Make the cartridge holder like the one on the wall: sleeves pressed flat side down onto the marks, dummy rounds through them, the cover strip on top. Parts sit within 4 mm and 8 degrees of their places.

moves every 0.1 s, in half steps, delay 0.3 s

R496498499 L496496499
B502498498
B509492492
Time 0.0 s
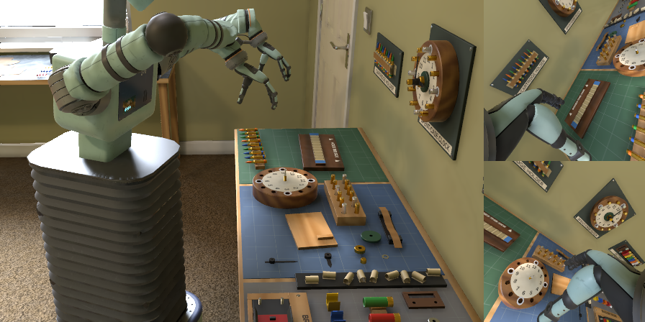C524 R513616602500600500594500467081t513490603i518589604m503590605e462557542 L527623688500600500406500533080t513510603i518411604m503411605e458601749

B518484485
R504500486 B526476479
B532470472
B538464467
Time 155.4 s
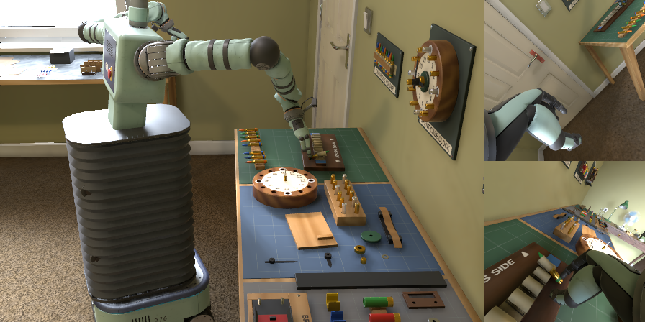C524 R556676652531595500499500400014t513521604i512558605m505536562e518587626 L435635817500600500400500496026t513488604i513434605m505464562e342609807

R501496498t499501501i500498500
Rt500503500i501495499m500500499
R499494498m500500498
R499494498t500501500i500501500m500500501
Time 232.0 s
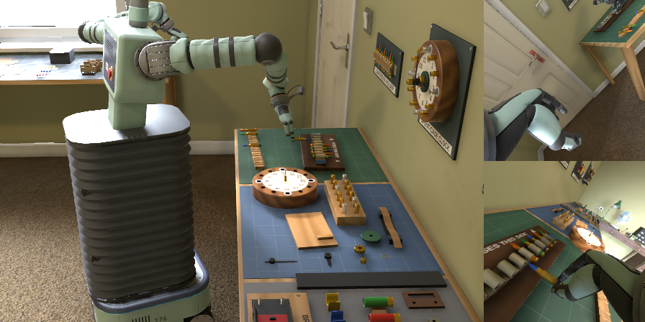C524 R545673675525597499498500400002t513528605i513549606m505537557e520589642 L435635817500600500400500496026t513488604i513434605m505464562e342609807

R521502498
R521500499501498496500
R519500499
R517500498501500496500
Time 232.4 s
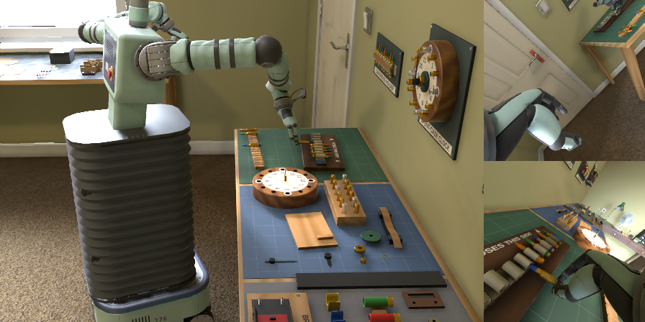C524 R548675674525597500500500400002t513528605i513549606m505537557e520590642 L435635817500600500400500496026t513488604i513434605m505464562e342609807

R515498498501500496500
R517498498501500496500
R519498499
R515498500501500498500
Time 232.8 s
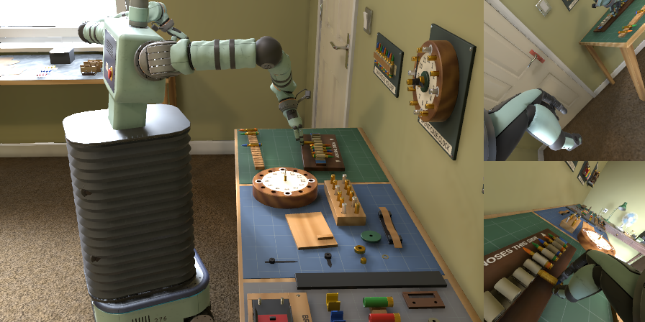C524 R553676674528596500500500400002t513528605i513549606m505537557e520591643 L435635817500600500400500496026t513488604i513434605m505464562e342609807

R511498499
hold
hold
R499496498
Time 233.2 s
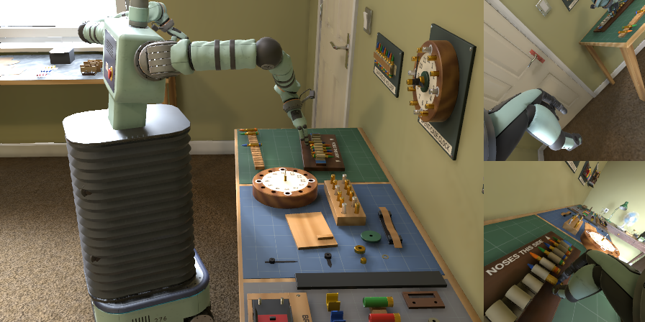C524 R557676674529596500500500400002t513528605i513549606m505537557e520592644 L435635817500600500400500496026t513488604i513434605m505464562e342609807

hold
Rt500504499i501495498
Rt500501500i500498500
Rt500499500i500501500
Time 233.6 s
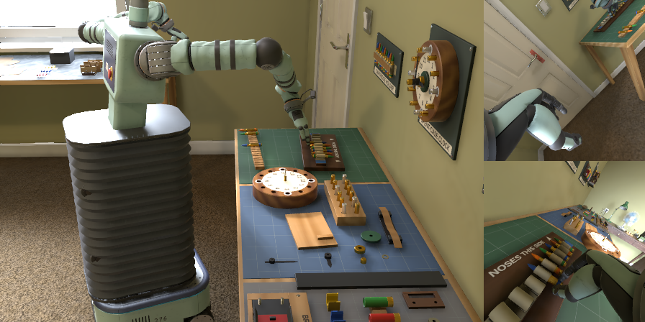C524 R558676674530596500500500400002t513528605i513549606m505537557e520592644 L435635817500600500400500496026t513488604i513434605m505464562e342609807

Rt500499500i500501500
Rt500498500i500502500
Rt500498500i499503500
Rt500495499i499507499m500500501
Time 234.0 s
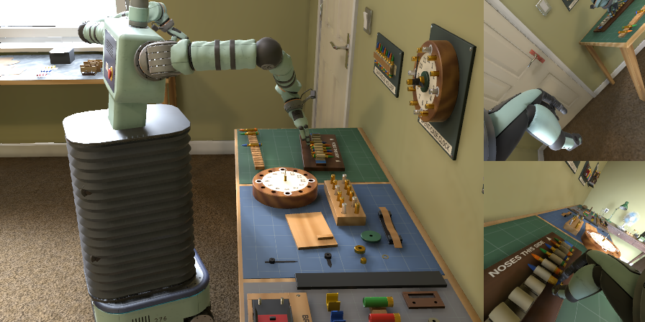C524 R558676674530596500500500400003t513527605i513549607m505537557e520592644 L435635817500600500400500496026t513488604i513434605m505464562e342609807

Rt500494499i499509499m500500502
Rt500496500i500507499
Rt500498500i500503500m500500502
Rm500500502
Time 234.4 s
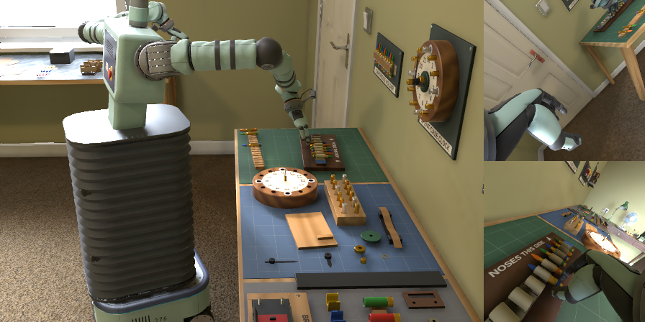C524 R558676674530596500500500400007t513525605i513552606m505537557e520592644 L435635817500600500400500496026t513488604i513434605m505464562e342609807

hold
Ri500499500m500500502
R497498497m500500502
R490498497
R480498497
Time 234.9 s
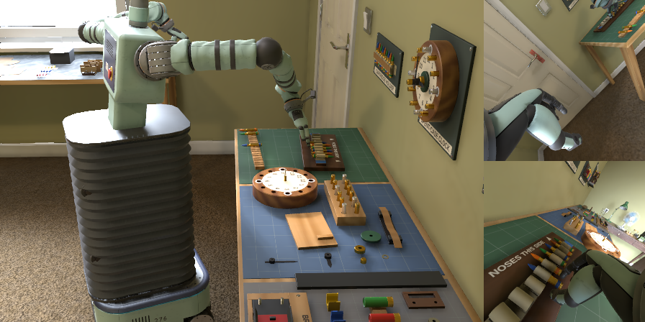C524 R558676674530596500500500400014t513521604i513558606m505537561e520592644 L435635817500600500400500496026t513488604i513434605m505464562e342609807

R471498498
R479500515
R494502529
R509500521
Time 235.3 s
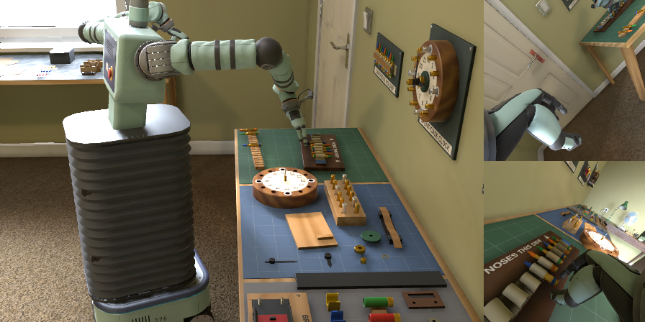C524 R555676674530595500500500400014t513521604i513558606m505536562e520592643 L435635817500600500400500496026t513488604i513434605m505464562e342609807

R515498506
R517498498
R516498496
R511496497
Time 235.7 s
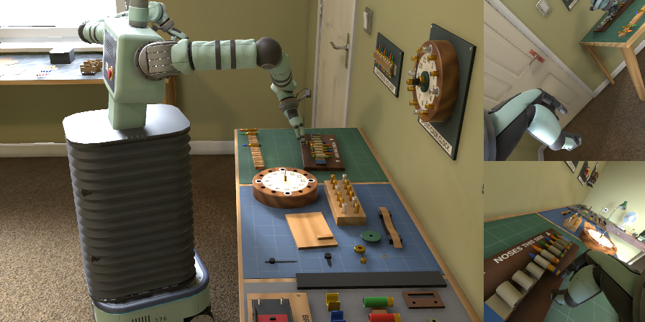C524 R554676679530596500500500400014t513521604i513558606m505537562e520592647 L435635818500600500400500496026t513488604i513434605m505464562e342609807

R506496500
hold
hold
R499498496
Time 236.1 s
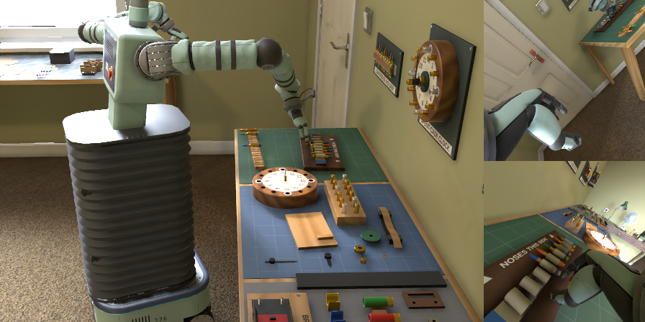C524 R558676679529596500500500400014t513521604i513558606m505537562e520593648 L435635817500600500400500496026t513488604i513434605m505464562e342609807

hold
hold
R494492498e501502498
R488484499500502500500e500496494
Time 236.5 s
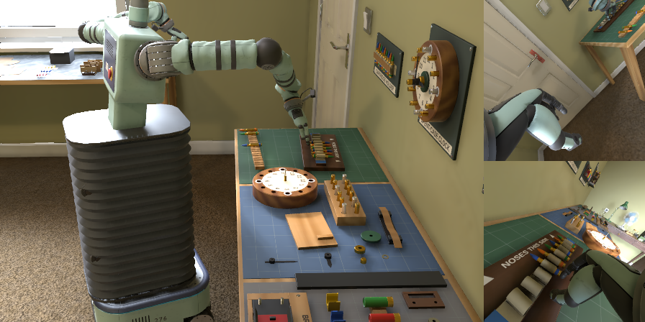C524 R558676679530596500500500400014t513521604i513558606m505537562e520593648 L435635817500600500400500496026t513488604i513434605m505464562e342609807

R485472502500516500500
R483464508500534500500
R477474515499550502500
R470486519499564502500
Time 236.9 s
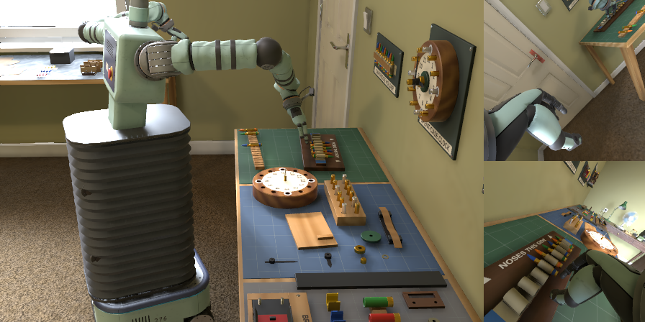C524 R556674679530595500498500400014t513521604i513558606m505537562e520593647 L435635817500600500400500496026t513488604i513434605m505464562e342609807

R465492522500568500500
R465494522502568501500
R466496520502568501500
R466496518501570502500
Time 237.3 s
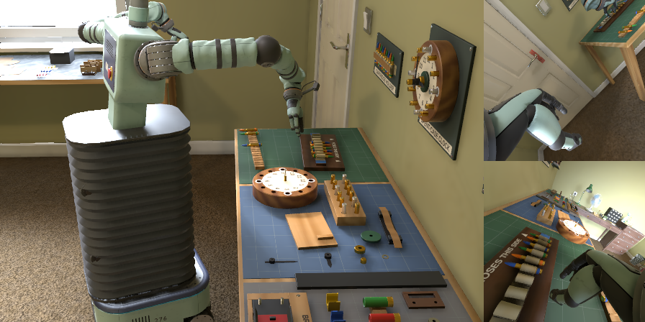C524 R551670683526596487457500410014t513521604i513558606m505537562e520592653 L435635817500600500400500496026t513488604i513434605m505464562e342609807

R466496520501570502500
R468498520500568500500
R468498518500568500500
R466498518502568501500e501540467
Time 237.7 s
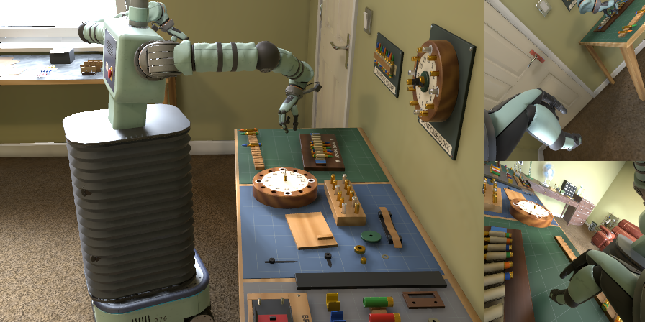C524 R542669688514596476413500450014t513521604i513558606m505537562e519599657 L435635817500600500400500496026t513488604i513434605m505464562e342609807

R466498518502568501500e499546456
R467498516502568501500
R467500516502570501500
R466500518502570499500
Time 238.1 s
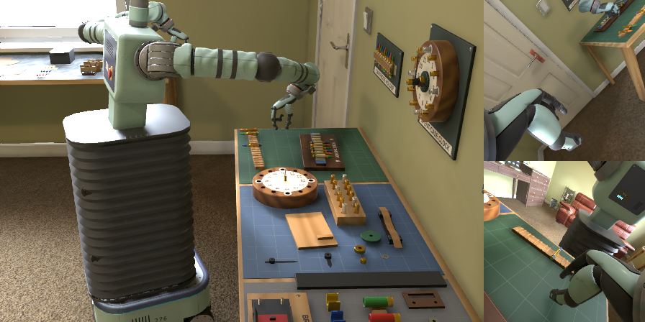C524 R535669693502596472400500494014t513521604i513558606m505537562e520605653 L435635817500600500400500496026t513488604i513434605m505464562e342609807

R466500518502570499500
R466500518502568499500
R467502516502568499500
R467504516502570499500
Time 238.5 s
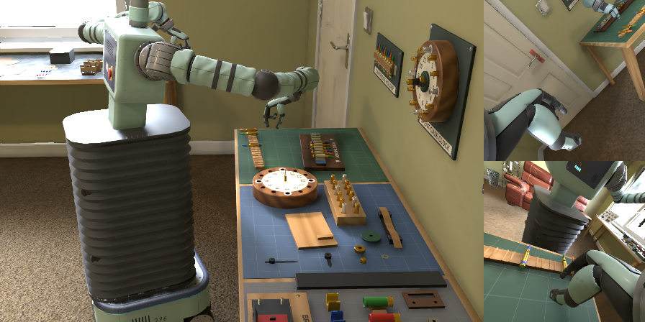C524 R528669697488596475411500546014t513521604i513558606m505537562e518615641 L435635817500600500400500496026t513488604i513434605m505464562e342609807

R464508517502570499500
R467512516502568501500
R474520512502564501500e456556457
R481524507502556499500
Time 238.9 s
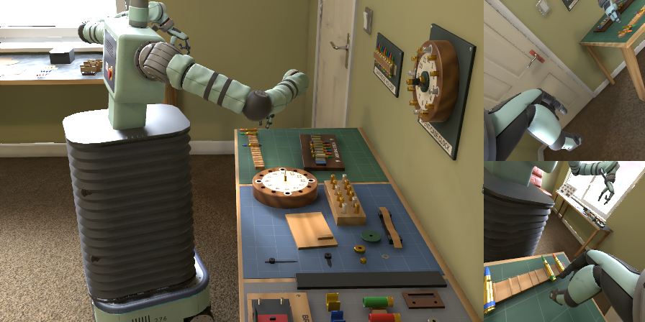C524 R520670702478596485447501585014t513521604i513558606m505537562e513627627 L435635817500600500400500496026t513488604i513434605m505464562e342609807

R489514503502532501500
R494504498502510501500
hold
hold
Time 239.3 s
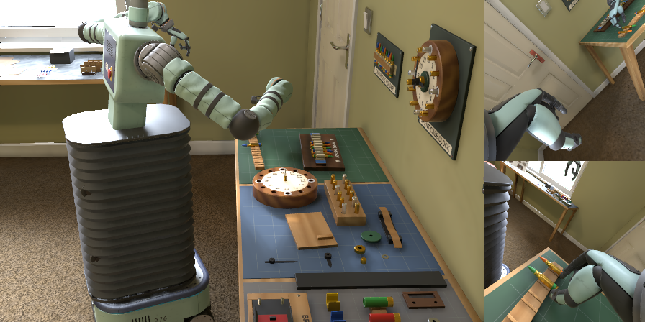C524 R515675705474597497489500599014t513521604i513558606m505537562e503638617 L435635817500600500400500496026t513488604i513434605m505464562e342609807

hold
R499512498498500499500t500505500i500494500
R499526498498502499500
R501520498i500494500
Rt500504500i501494500
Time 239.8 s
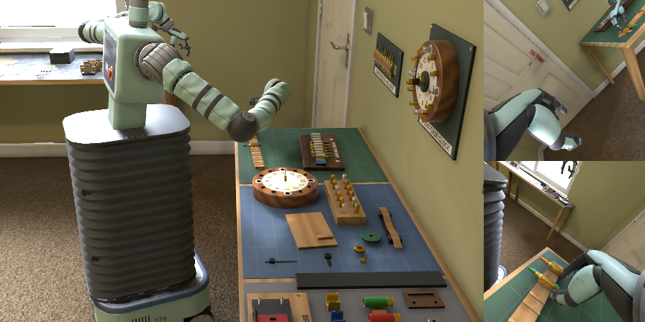C524 R515676705474597498491500600014t513521604i513558606m505537562e502640616 L435635817500600500400500496026t513488604i513434605m505464562e342609807

Rt500504500i501494500
Rt500504500i501493500
Ri501492499
Ri500495498
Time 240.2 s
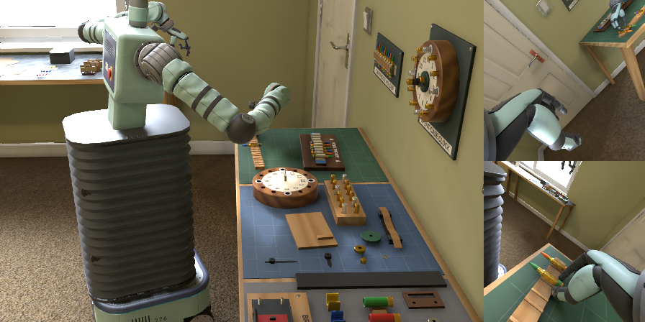C524 R515679705474597498492500600006t513526604i513552606m505537562e501641616 L435635817500600500400500496026t513488604i513434605m505464562e342609807

Rt500504498i500493497m500500498
Rm500500497
Rt500507498i501493498
R497496495t500506499m500500497
